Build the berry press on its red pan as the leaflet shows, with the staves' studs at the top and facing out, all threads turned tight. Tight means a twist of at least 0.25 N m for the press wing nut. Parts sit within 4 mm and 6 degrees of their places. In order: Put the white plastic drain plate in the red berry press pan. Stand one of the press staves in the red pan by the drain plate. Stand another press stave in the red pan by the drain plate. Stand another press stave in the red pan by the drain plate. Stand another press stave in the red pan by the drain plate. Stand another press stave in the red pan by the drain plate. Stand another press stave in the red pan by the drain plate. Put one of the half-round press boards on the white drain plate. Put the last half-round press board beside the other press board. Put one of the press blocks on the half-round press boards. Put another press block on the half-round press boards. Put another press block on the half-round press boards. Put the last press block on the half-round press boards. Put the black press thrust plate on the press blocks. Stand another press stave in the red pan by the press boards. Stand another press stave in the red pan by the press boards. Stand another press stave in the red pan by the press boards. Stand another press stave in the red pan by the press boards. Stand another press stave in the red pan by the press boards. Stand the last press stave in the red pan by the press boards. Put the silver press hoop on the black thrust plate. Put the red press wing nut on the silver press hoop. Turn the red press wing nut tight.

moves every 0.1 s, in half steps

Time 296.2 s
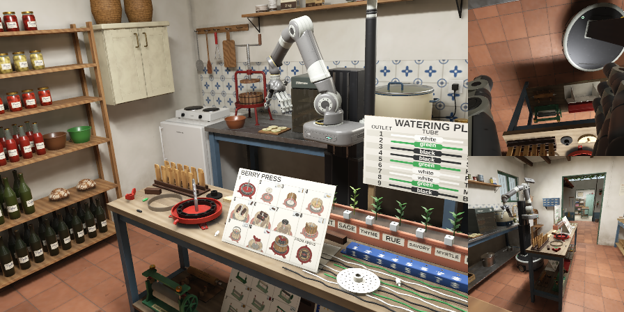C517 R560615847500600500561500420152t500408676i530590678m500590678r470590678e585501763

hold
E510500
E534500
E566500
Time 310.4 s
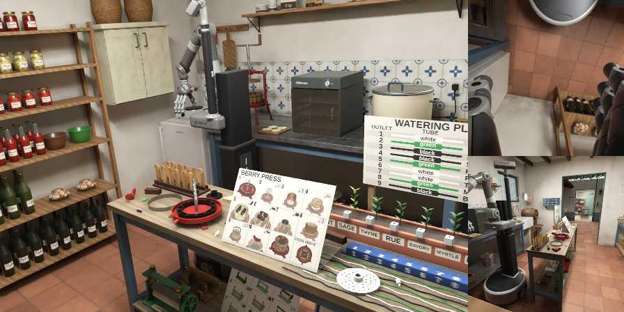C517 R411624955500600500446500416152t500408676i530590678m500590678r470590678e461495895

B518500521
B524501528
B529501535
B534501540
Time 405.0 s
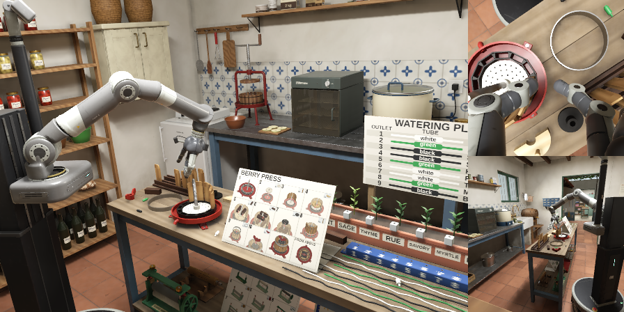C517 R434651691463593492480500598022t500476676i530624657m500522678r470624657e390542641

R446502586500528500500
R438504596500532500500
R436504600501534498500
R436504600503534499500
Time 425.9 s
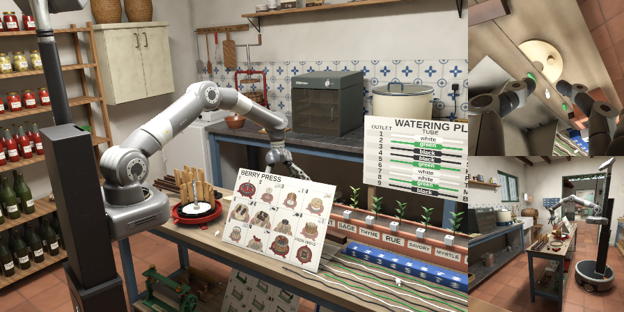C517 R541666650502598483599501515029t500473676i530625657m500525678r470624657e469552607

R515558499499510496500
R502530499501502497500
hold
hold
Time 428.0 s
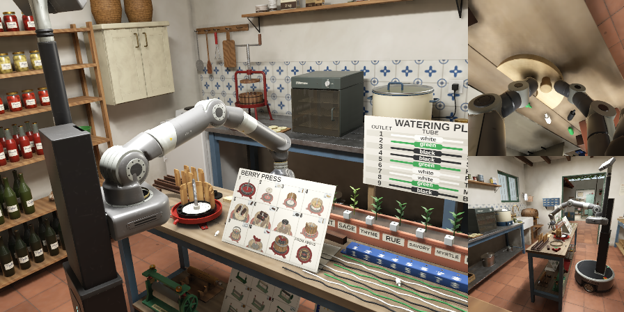C517 R543687650502598482600500510023t500476676i530625657m500522678r470624657e474569610

Rt500505500m500496500
Rt500505500m500496500
Rt500505500m500496500
Rt500504498m500494498r500500501
Rt500513494i500494505m500479491r500496504
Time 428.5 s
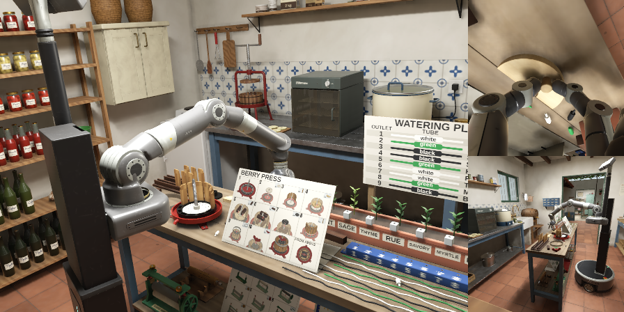C517 R543687650502598482600500510014t500481676i530625657m500519678r470624657e474569610

Rt500522489i500493506m500466482r500493506
Rt500525488i500493506m500463479r500493506
Ri500492506m500463479r500492506
R500496500i500492506m500463480r500492506
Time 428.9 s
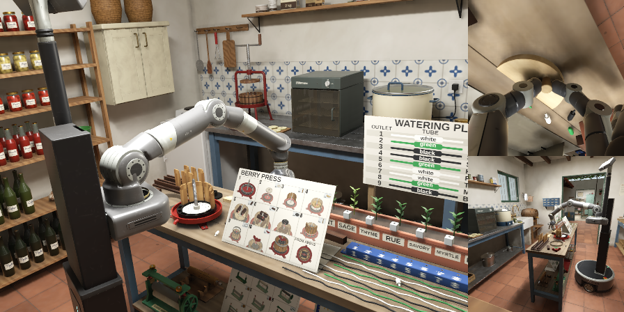C517 R543687650502598482600500510010t500483675i530617664m500517677r470617663e474569610

R500476500i500492506r500492506
R498452501i500492505r500492505
R493436504502504499500i500492505r500492505
R483432507500508500500i500492505r500492505
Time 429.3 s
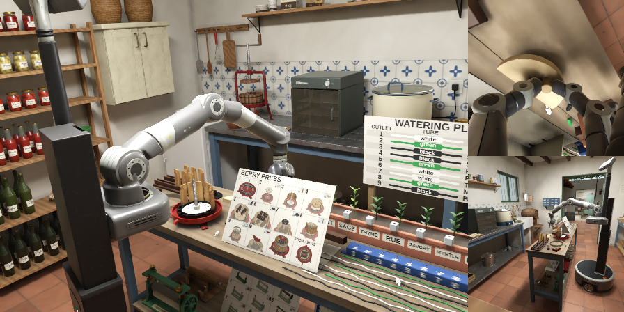C517 R542680650502598483600500509010t500483675i530608670m500517677r470608670e472562609

R468440517498518501500i500492504r500492504
R448452527499528503500
R421458536501540502500
R403456538500548500500i500496502r500495502
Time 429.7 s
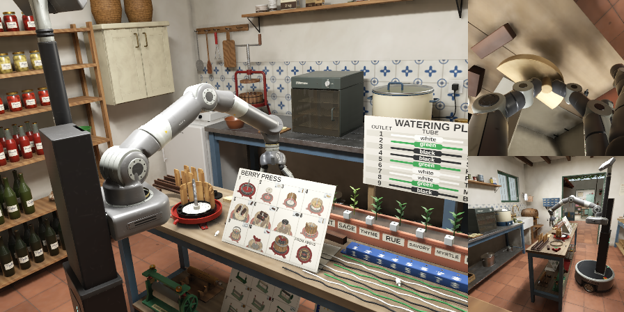C517 R531667656498599484599500487010t500483675i530598675m500517677r470599674e465553611

R391454533498552501500
R387456526498552501500
R386458518498550501500
R382458511501548502500
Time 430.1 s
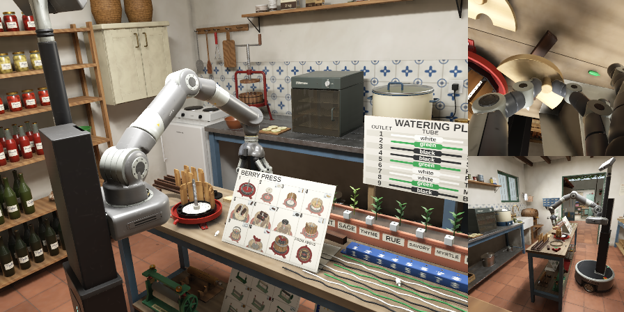C517 R506657662492599485586499450010t500483675i530595676m500517677r470595676e449540613

R381458503501546502500
R380460499499546503500
R381462495499544503500
R381466490499540503500
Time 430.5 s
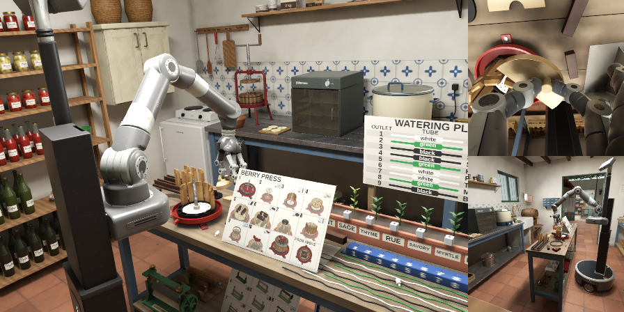C517 R479648663487599490563500423010t500483675i530595676m500517677r470595676e433525608

R397470487498534501500
R414476488498528501500
R436488489499522503500
R453500490499516503500
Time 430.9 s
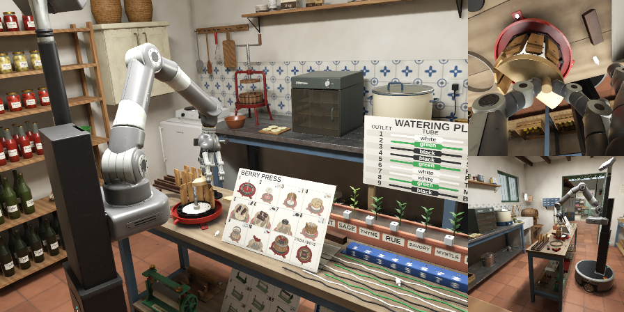C517 R459643660485599493544500410010t500483675i530595676m500517677r470595676e421516602

R473518494500508500500
R489530497500502500500
R498522501
hold
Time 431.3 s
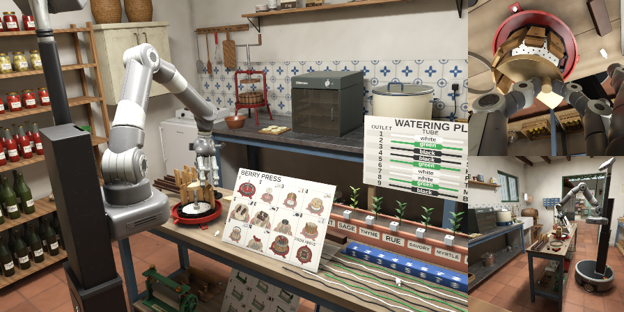C517 R455648660484599493540500408010t500483675i530595676m500517677r470595676e420517603

hold
hold
R502520499499500503500
R505544496
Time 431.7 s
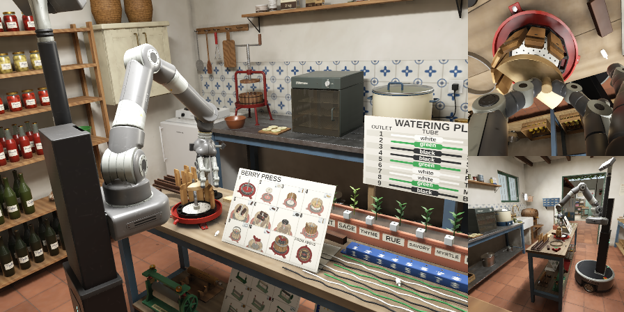C517 R455648660484599493540500409010t500483675i530595676m500517677r470595676e421518604

R506560498
R502564499501500502500
R497568499
R500566500
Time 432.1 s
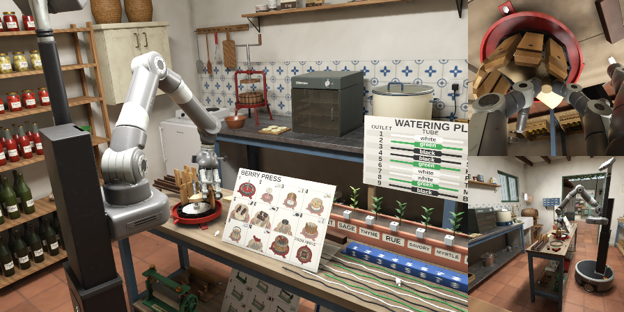C517 R456662659482598492541500409010t500483675i530595676m500517677r470595676e424525611

R502552499
R502536499
R499524498
R497518499
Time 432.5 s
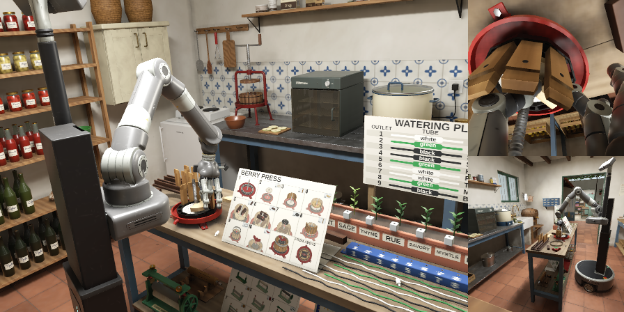C517 R456673659482598492541500409010t500483675i530595676m500517677r470595676e427531615

R498516501
R500514500
R500508500
R499502498
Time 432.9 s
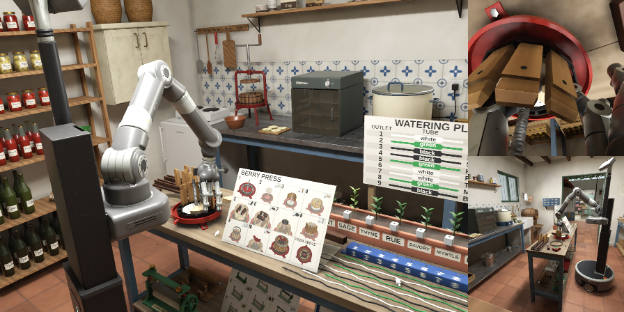C517 R456677659482598492541500409010t500483675i530595676m500517677r470595676e427532617

hold
hold
Rt500518492m500471486
Rt500506498m500490497
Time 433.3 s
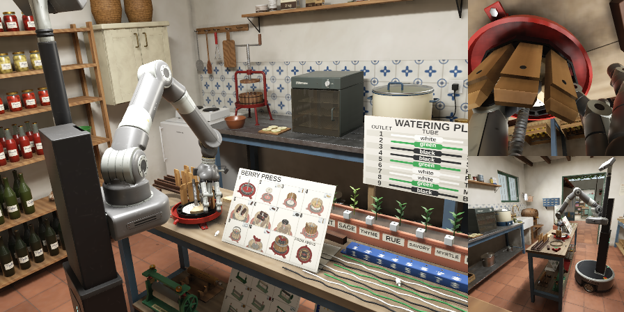C517 R456677659482598493540500409010t500483675i530595676m500517677r470595676e427532617

Rt500499500m500501500
Rt500498500m500502500
Rt500497500m500503500
Rt500496499m500503499
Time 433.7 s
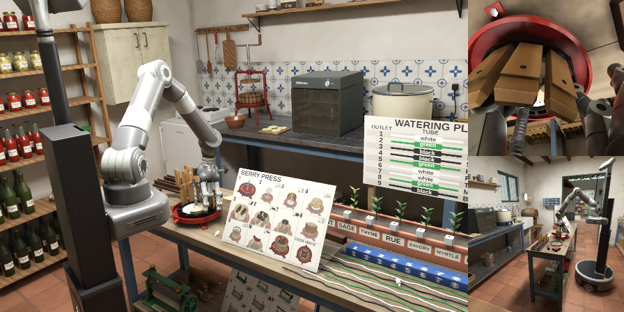C517 R456677659482598493540500409016t500480676i530595676m500520678r470595676e427532617

Rt500493500i500514492m500506500r500514493
Ri500519489m500505500r500520489
Ri500519488r500522486
Rt500497500i500515489r500515489
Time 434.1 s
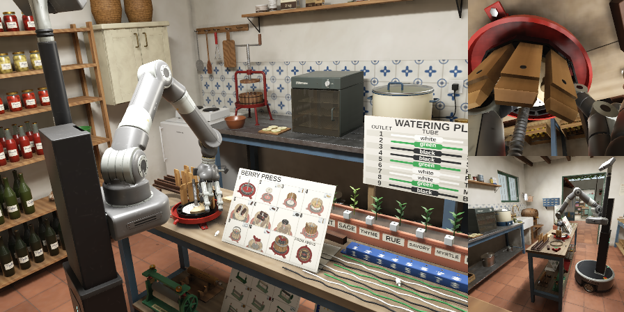C517 R456676659482598493540500409028t500474676i530614665m500525678r470615664e427532617

Ri500512491r500511492
hold
R500496500i500504497r500504497
R500476500i500501499
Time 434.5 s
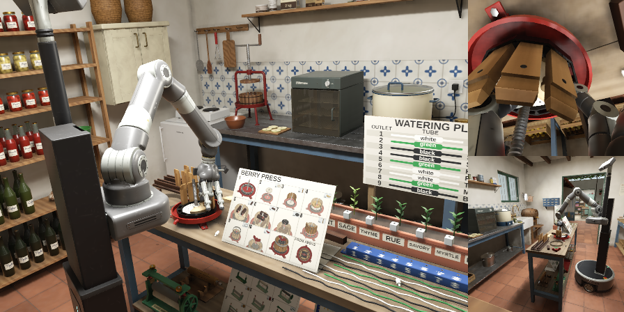C517 R455676659482598493540500409030t500472675i530624658m500525678r470624657e427532616

R500450500r500501499
R500424500
R500408500500498500500i500502498
R504412505499494498500r500502498
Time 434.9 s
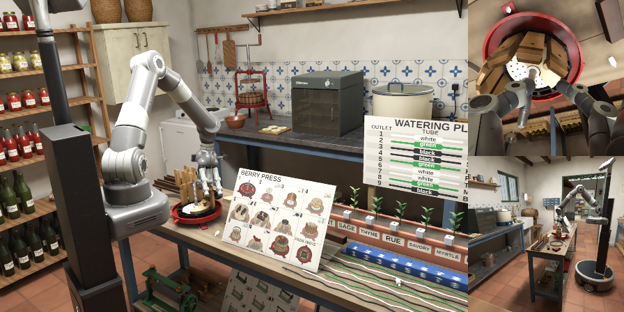C517 R456661659483598493541501409030t500472675i530622659m500525678r470622659e423523609

R510426511499486498500
R519456527501470497500i500503497
R531486543503456495500
R541510556504440492500
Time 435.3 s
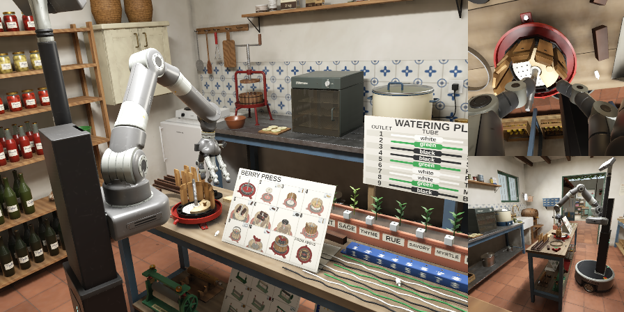C517 R461650667489599491564500423030t500472675i530622659m500525678r470622659e423521607

R548522562508428491500
R549526562510420492500
R551526559513416494500
R549526554516416497500
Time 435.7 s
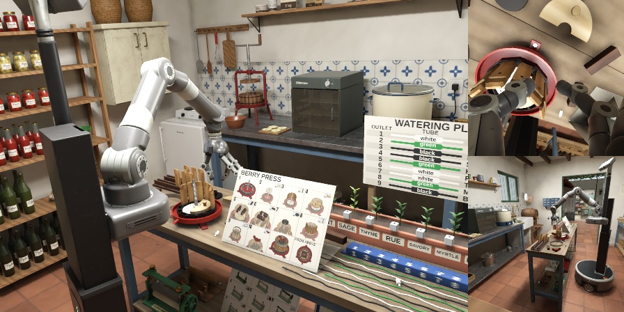C517 R471655679498600494595500468030t500472675i530622659m500525678r470622659e431530614

R546526550516416499500
R544526545516416499500
R541528541515416501500
R539528536514416506500
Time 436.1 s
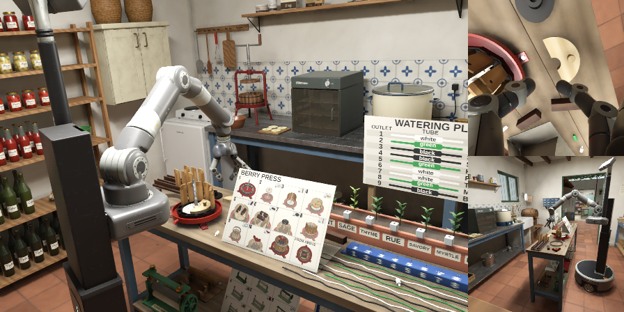C517 R482662690497600504592501540030t500472675i530622659m500525678r470622659e443537615

R540528531515416508500
R536526528513418508500
R533526523511420509500
R530526520508422512500
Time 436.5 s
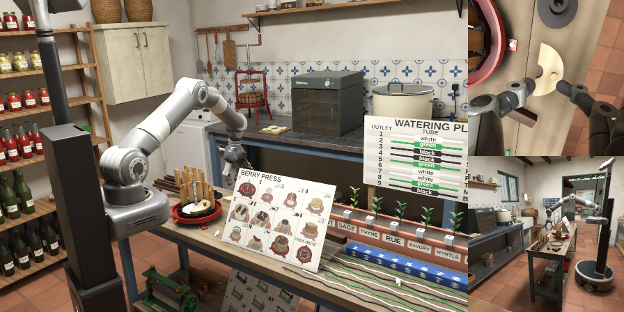C517 R489668696486599507549501587030t500472675i530622659m500525678r470622659e459549614

R528524516506426513500
R523520512506440511500
R513516508502456508500
R506508504501476504500
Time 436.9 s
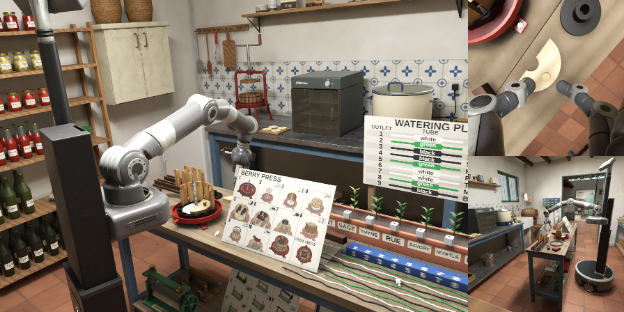C517 R493672698477597502509501600030t500472675i530622659m500525678r470622659e466566616

hold
hold
R497520499500500500500
R496542499502498499500
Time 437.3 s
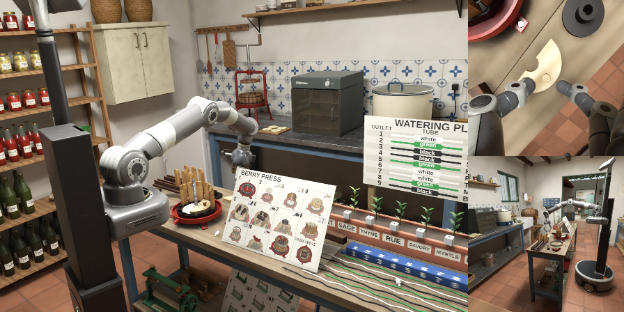C517 R493674698477597502508500600030t500472675i530622659m500525678r470622659e467569617

R498552501
R499548498
R499544498
R498536501
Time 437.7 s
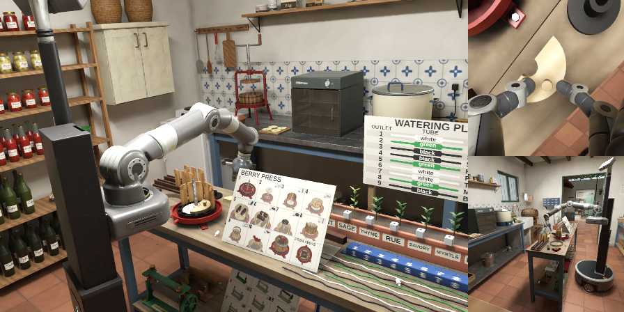C517 R493686698477597502508500600030t500472675i530622659m500525678r470622659e467575618

R501518502
hold
hold
R499500498
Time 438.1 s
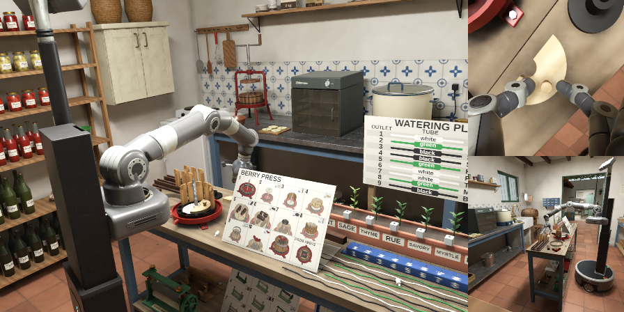C517 R493687698477597502508500600030t500472675i530622659m500525678r470622659e467577618

hold
Rt500503500i500502498m500497500r500502498
Rt500504500m500496500
Rm500496500
Rt500504500i500503497m500496500r500503497
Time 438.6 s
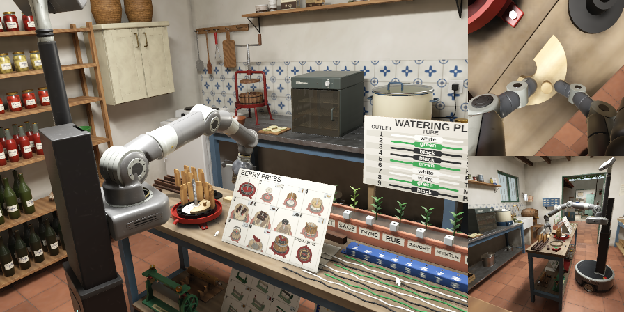C517 R493687698477597502508500600023t500476675i530621660m500522678r470621660e467576618

Rt500504500m500496500
Rt500504500m500496500
Rt500504500m500496500
Rt500504500m500495500
Rt500504500m500501500
